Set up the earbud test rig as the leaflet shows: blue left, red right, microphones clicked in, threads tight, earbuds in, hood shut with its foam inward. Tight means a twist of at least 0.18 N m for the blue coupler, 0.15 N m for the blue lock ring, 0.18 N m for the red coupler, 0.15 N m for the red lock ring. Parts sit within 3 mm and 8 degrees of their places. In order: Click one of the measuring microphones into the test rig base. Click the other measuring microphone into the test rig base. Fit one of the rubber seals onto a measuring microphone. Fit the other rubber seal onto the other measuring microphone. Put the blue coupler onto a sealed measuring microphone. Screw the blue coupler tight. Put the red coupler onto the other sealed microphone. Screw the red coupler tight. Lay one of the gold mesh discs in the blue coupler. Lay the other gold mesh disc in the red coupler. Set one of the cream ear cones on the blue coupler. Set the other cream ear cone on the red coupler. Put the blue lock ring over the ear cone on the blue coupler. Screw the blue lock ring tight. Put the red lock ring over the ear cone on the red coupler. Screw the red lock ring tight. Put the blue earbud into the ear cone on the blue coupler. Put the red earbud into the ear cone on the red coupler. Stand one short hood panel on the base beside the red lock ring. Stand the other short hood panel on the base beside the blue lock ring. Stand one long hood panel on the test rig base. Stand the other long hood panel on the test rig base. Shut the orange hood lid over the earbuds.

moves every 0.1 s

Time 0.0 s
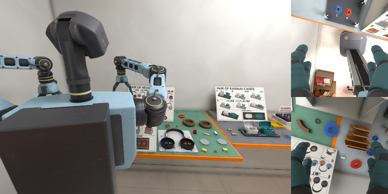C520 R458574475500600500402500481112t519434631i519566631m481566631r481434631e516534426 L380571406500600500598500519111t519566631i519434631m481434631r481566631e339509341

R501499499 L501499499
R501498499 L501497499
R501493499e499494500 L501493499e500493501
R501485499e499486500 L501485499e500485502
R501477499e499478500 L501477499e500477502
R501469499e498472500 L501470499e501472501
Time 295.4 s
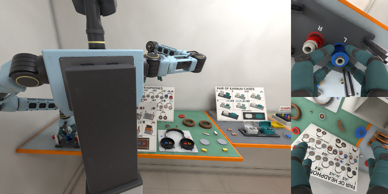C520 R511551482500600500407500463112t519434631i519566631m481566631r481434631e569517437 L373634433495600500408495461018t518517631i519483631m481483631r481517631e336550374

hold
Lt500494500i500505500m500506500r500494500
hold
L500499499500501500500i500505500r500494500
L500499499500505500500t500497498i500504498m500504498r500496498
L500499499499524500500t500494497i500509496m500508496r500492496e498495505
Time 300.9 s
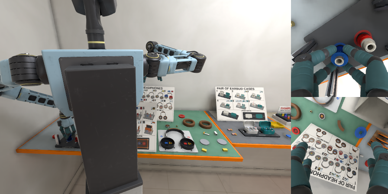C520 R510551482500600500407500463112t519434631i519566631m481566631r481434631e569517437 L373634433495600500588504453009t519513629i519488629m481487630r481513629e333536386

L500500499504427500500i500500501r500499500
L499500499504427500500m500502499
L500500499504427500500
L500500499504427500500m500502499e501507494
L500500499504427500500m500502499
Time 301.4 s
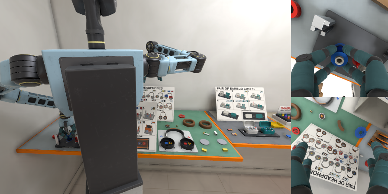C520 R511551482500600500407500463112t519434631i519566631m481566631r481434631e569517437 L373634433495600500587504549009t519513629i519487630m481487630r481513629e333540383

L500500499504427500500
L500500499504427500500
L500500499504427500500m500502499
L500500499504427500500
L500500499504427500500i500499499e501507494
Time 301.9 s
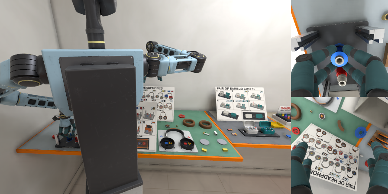C520 R511551482500600500407500463112t519434631i519566631m481566631r481434631e569517437 L373634433495600500506500600009t519513629i519487630m481488629r481513629e333543380

L500500499504427500500m500502500
L500500499504427500500
L500500499504427499500
L500500499504427499500i500501500r500499500
L499500499504427499500m500502499e502506495
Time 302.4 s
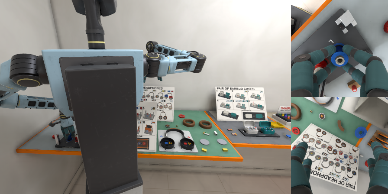C520 R511551482500600500407500463112t519434631i519566631m481566631r481434631e569517437 L373634433495600501420496560011t519513629i519486629m481488630r481513629e334546377

L499500499503427500500
L499500499503427500500
L500500499503427500500
L500500499503439500500t499500500
L500500499502460500500i500502500
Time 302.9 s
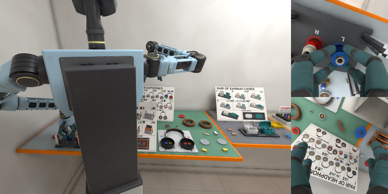C520 R511551482500600500407500463112t519434631i519566631m481566631r481434631e569517437 L373634433495600500405495470011t519513629i519486629m481488630r481512629e335549375

hold
L500500499501493500500
Lr500499499
hold
Lt500499500
Lt500502502i500499501m500500501r500501501
Lt500499500i500504499m500504499r500496499
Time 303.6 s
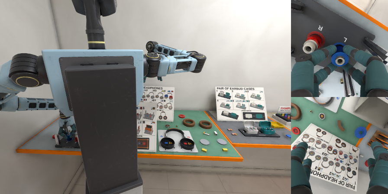C520 R511551482500600500407500463112t519434631i519566631m481566631r481434631e569517437 L373634433495600500408495460012t519515630i519486630m481488630r481513629e336550374

Lt500495498i500509497m500509497r500491497
L500500498500501500500t500493497i500511496m500510496r500490496
L500500498500506500500t500493497i500511496m500510496r500490496
L500499498499524500500r500492497
L499499498498545500500t500493498i500511496m500509496r500491497
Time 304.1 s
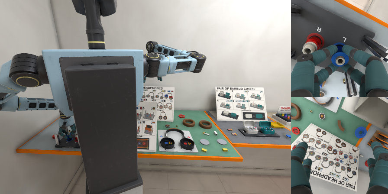C520 R511551482500600500407500463112t519434631i519566631m481566631r481434631e569517437 L373634433495600500404495472006t519512629i519489629m481491629r481510629e336550374

L499499498497561500500t500493498i500513495m500511496r500489496e497491507
L499499499497569500500t500492497i500514493m500512494r500487494
L499499499496572500500i500515493m500513494r500487494
L499499499496573500500
L499499499497573501500t499493497
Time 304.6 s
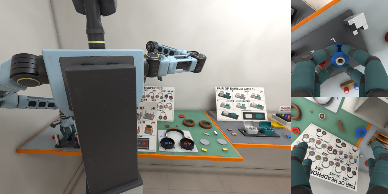C520 R511551482500600500407500463112t519434631i519566631m481566631r481434631e569517437 L373634433496600500421497561004t520510629i519490629m481493629r481509629e334547377

L499499499497573501500
L499499499497573501500e497490509
L499499499497573501500
L499499499496573500500
L499499500496573500500
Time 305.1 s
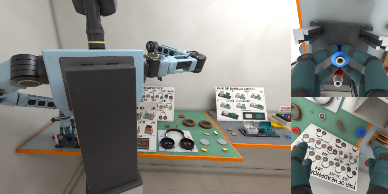C520 R511551482500600500407500463112t519434631i519566631m481566631r481434631e569517437 L373634433495600500508500600004t520510629i519490629m481493629r481508629e333543379

L499499500496573501500
L499499500497573501500
L499499500497573500500e499490509
L500499500497573500500
L500499500497573500500
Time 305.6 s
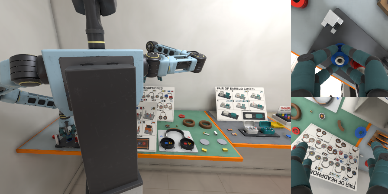C520 R510551482500600500407500463112t519434631i519566631m481566631r481434631e569517437 L372634433495600500588504548004t520510629i519490629m481493629r481508629e333540382

L500499500497573500500
L500499500497573500500
L501498500497573500500e500489511
L501498500497573500500m501511495r501488495
L501499500497573501500i501515492m501511494r501488495
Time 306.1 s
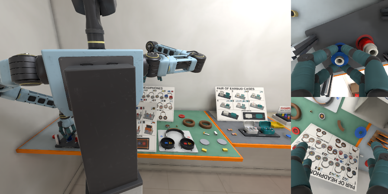C520 R510551482500600500407500463112t519434631i519566631m481566631r481434631e569517437 L372634433495600500588504453004t520510629i519490629m481492629r481508629e333536385

L501499500497573501500
L501499499496574501500
L501498499496574500500
L501498499496573500500e502488513
L501499499496573500500i501515493m501512494r501488494
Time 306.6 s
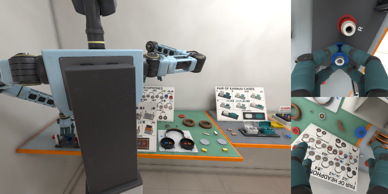C520 R510551482500600500407500463112t519434631i519566631m481566631r481434631e569517437 L372634433496600500508501400003t520510629i519490629m481492629r481509629e333533389

L501499499497569501500
L501498498497551501500i501514493m501512494r501488494
Li501514493m501512494r501488494
L500498498499512500500i501515493m501512494r501488494
Li501515493m501512494r501488494
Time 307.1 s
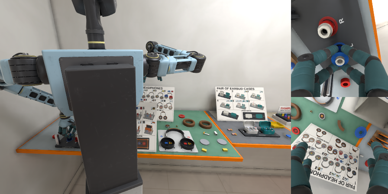C520 R510551482500600500407500463112t519434631i519566631m481566631r481434631e569517437 L373634433496600500455498411003t520510629i519490629m481493629r481509629e333530392

Lt498493497i501515493m501512494r501487494
Li501514493m501512494r501487494
Li502515493m502512494r502488494
Lt500497499i501508497m501506497r501494497
Lt501500500i500501500m500501500r500501500
L500499498500499501500t500502500i500498500m500498500r500502500
L500499498500498501500t500502500i500498500m500498500r500502500
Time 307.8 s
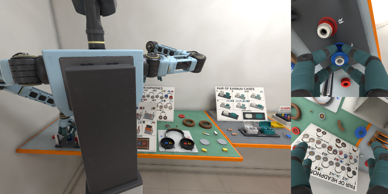C520 R511551482500600500407500463112t519434631i519566631m481566631r481434631e569517437 L372634433495600500454498411007t520512629i519488630m481490630r481510630e333529392

L501499498501485501500
L501499499502465500500
L500499499503445500500
L500500499504433500500m500501499
L500500499504428500500e499510491
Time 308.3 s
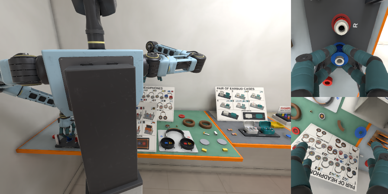C520 R510551482500600500407500463112t519434631i519566631m481566631r481434631e569517437 L373634433495600500510500400009t520513629i519487630m481489630r481512630e333532390

L500500499504427500500i500500499
L500499499504427500500
L500499499504426500500m500502499
L500499499504426500500
L500500499504426500500
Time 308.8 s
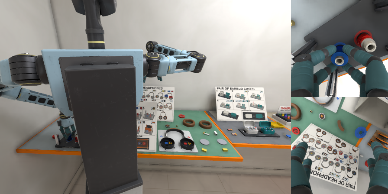C520 R510551482500600500407500463112t519434631i519566631m481566631r481434631e569517437 L373634433495600500589504454010t520513629i519487629m481488630r481512630e333536386

L501500499504427500500r500500499e500508493
L500500499504427500500
L500500499504426500500t500499500m500503499
L500500499504426500500i500501500
L500500499504426500500
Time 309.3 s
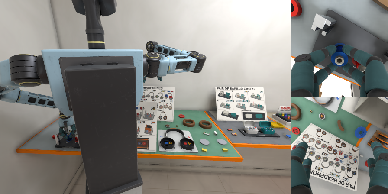C520 R510551482500600500407500463112t519434631i519566631m481566631r481434631e569517437 L373634433495600500586504551009t520513629i519487629m481489629r481512629e333540383

L500500500504427500500
L500500500504427500500r500499500e501507494
L500500500504427500500t500499499m500503498
L500500500504426500500i500502499
L500500499504426500500
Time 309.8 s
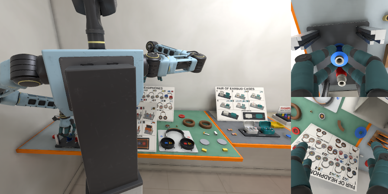C520 R511551482500600500407500463112t519434631i519566631m481566631r481434631e569517437 L373634433495600500504500600009t520512629i519487629m481489629r481512629e333543380

L499500499504426500500m500503499
L499500499504426500500t499499500r500499501e502507494
L499500499504426500500
L499500499503426500500m500503500
L500500499503427500500
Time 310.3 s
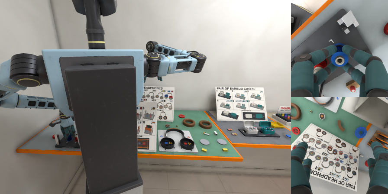C520 R511551482500600500407500463112t519434631i519566631m481566631r481434631e569517437 L373634433495600500418496557009t519512629i519487629m481489629r481512630e334546377

L500500499504427500500i500501500
L500500499503439500500m500504499
L500500499502459500500
Lt500499499r500498499
hold
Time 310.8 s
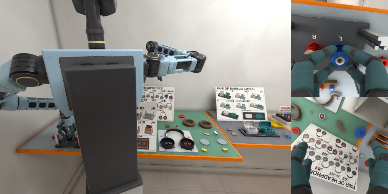C520 R511551482500600500407500463112t519434631i519566631m481566631r481434631e569517437 L373634433495600500400495495009t519512629i519487629m481490629r481512630e335549375

Lm500503499
Lt501498500
Lr500498499
Lt500505502i500501502m500498501r500498500
Lt499506502i500500502m500497502r500498501
L499500499500501500500i500501502m500497502
Lt499499500i500501500m500501500r500499500
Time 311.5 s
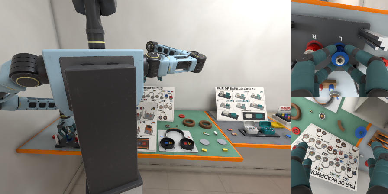C520 R511551482500600500407500463112t519434631i519566631m481566631r481434631e569517437 L373634433495600500400495495014t519517631i519487631m481487631r481512631e335549375

L499501499500506500500t500493498i500508496m500509496r500491496
L500501499499525500500t500488495i500515492m500517492r500485492e498495504
L500500499498547500500t500489495i500517491m500517491r500483491
L500499499497564500500t500491497i500517493m500516493r500484492
L499499499497572500500i500516493
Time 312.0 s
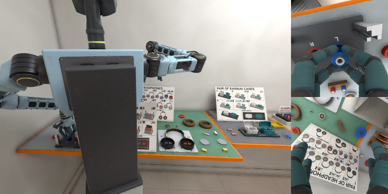C520 R511551482500600500407500463112t519434631i519566631m481566631r481434631e569517437 L373634433495600500406495533004t519511628i519490629m481492629r481509629e335548376

L499499499497575500500
L499499499497576500500e497490508
L499499499496576500500m500514493
L499499499496576501500
L499499499496576501500
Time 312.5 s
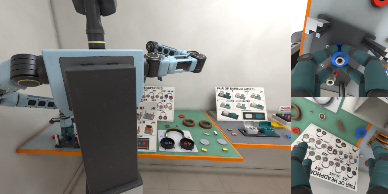C520 R511551482500600500407500463112t519434631i519566631m481566631r481434631e569517437 L373634433495600500480499598004t519510629i519490630m481493629r481509629e334544379

L499499499497577500500
L499499500497577500500e498489509
L499499500497576500500
L500499500497576501500
L500499500497576501500
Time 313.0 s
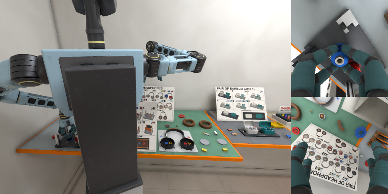C520 R511551482500600500407500463112t519434631i519566631m481566631r481434631e569517437 L373634433495600500574503567004t519510629i519490630m481493629r481509629e333541382

L500499500496577500500
L500499500496577500500
L500499500496576500500e500489512
L500499500497576500500
L501499500497576500500
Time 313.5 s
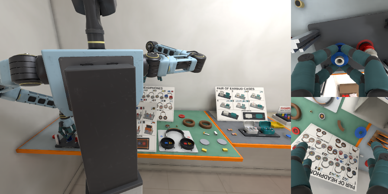C520 R510551482500600500407500463112t519434631i519566631m481566631r481434631e569517437 L372634433495600500595505470003t519510629i519490630m481492629r481509629e333537385

L501499500496577500500
L501499499496577501500
L501499499496576501500
L501499499496576501500e502487514
L501499499496572500500
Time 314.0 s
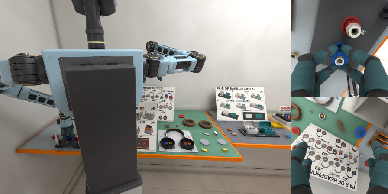C520 R510551482500600500407500463112t519434631i519566631m481566631r481434631e569517437 L372634433495600501522502403003t519510629i519490630m481492629r481509629e333533389

L501498499497553500500
L501498499498531500500
hold
L500499498500504501500
hold
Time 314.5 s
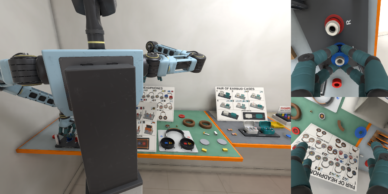C520 R510551482500600500407500463112t519434631i519566631m481566631r481434631e569517437 L372634433496600500475499403003t519510629i519490630m481492629r481509629e333530391

hold
Lt499495498i500513494m500512494r500486494
Lt499493497i500515493m500514493r500485493
hold
Lt499494497i500514493m500513493r500486493
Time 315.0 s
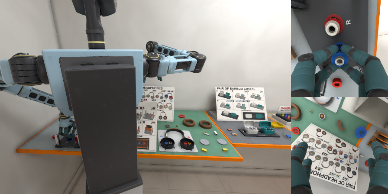C520 R511551482500600500407500463112t519434631i519566631m481566631r481434631e569517437 L372634433495600500475499403003t519510629i519490630m481492629r481509630e333530391

Lt499499500i500506497m500505497r500494497
L500499499500499500500t499505501i500497500m500495500r500504500
L500499499500498500500t499507502i500493501m500491501r500508501
L500499499501488500500t499507502i500493501m500491501r500508501
L500499499502467500500t500506502i500494502m500492502r500507502
L500499499503447500500t500502501m500497501r500504501
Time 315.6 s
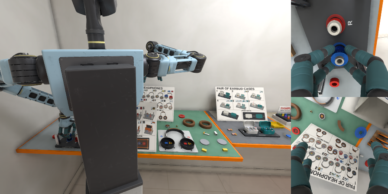C520 R511551482500600500407500463112t519434631i519566631m481566631r481434631e569517437 L373634433495600500487500401018t518517631i519483631m481483631r481517631e333531391

L500500499503434500500i500499500r500501500
L500500499503429500500t500499500i500501500m500501500r500499500
L500500499504427500500
L499500499503436500500r500499500e500508494
L499500499502457500500
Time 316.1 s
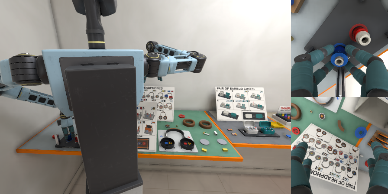C520 R511551482500600500407500463112t519434631i519566631m481566631r481434631e569517437 L373634433495600500571504430018t518518631i519483631m481482631r481517631e333535387

hold
hold
hold
hold
Lt500494500i500505500m500505500r500495500
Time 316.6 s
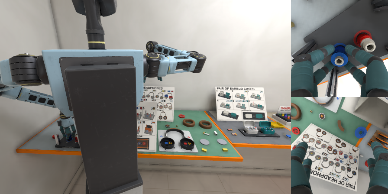C520 R511551482500600500407500463112t519434631i519566631m481566631r481434631e569517437 L373634433495600500583504444018t518517631i519483631m481483631r481517631e333536387

Lr500494500
Lt500494500i500505500m500505500
Lt500496498i500506498m500506498r500494498
Lt500489494i500518491m500518491r500482491
Lt500484491i500526486m500526486r500474485
L499499499501502500500t500487493i500520489m500522488r500477487
